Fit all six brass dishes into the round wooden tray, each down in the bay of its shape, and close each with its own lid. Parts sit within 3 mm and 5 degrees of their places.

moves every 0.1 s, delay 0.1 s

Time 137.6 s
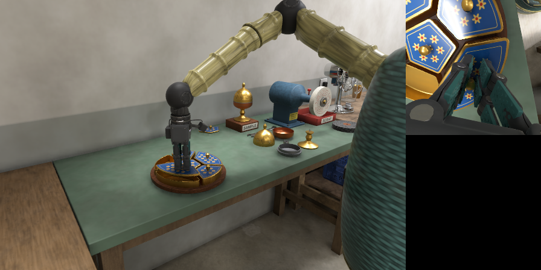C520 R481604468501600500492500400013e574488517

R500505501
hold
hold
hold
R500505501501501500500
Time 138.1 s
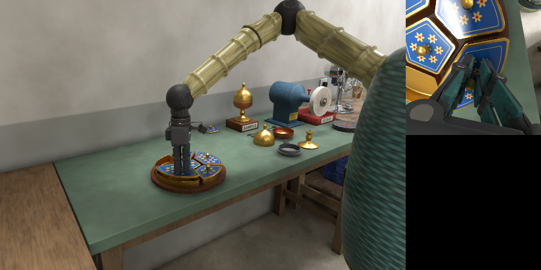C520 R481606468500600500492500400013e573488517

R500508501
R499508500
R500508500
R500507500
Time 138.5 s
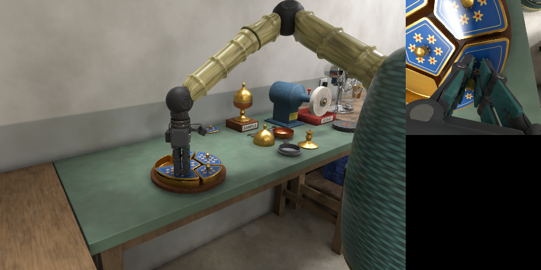C520 R481608468500600500492500400013e572489516

R500507500
R500507500
R500506500
R500504499
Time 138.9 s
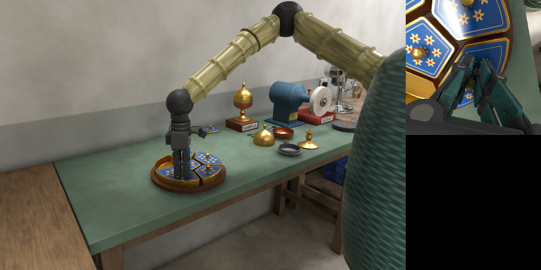C520 R481609468500600500492500400013e571490517

R500504499
hold
hold
R500501500
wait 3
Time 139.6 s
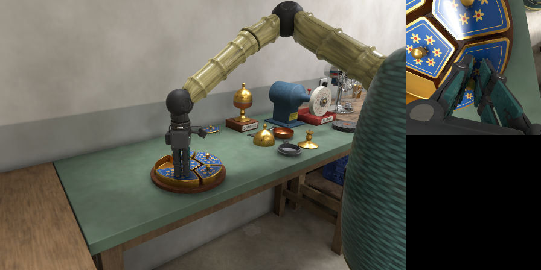C520 R481609468500600500491500400013e571490516

R500502499500500500514
R500502499500500500505
hold
R500503500
R500503500500500500527
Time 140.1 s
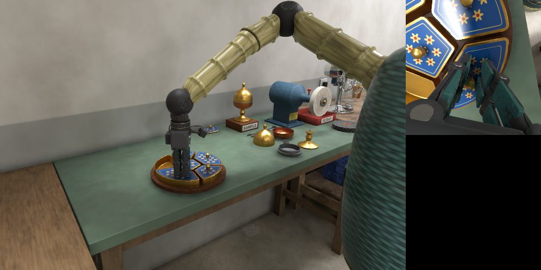C520 R481609468500600500491500400018e571490516

R500499500
R500492501
R502482508
R505473519
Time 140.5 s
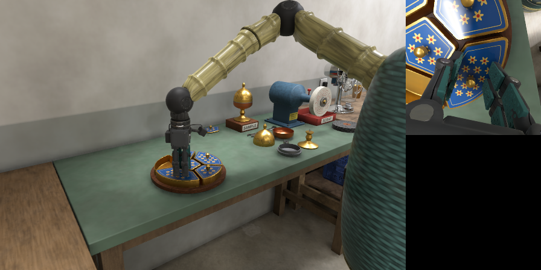C520 R481607468500600500492500400045e572489517

R508473534
R511479548
R512487556
R513492559
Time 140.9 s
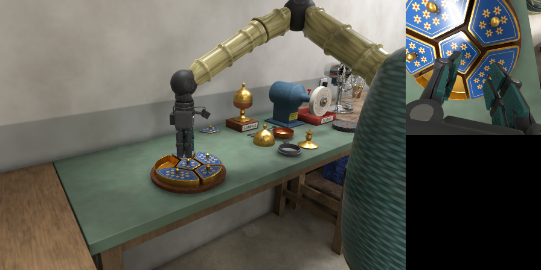C520 R484595483500600500491500400045e584485523

R514494559
R513496559
R513498559
R513499560
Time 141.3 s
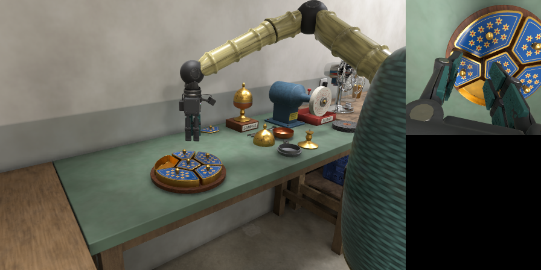C520 R490591509500600500492500400045e599488532

R513500560
R513501559
R513502559
R513502559
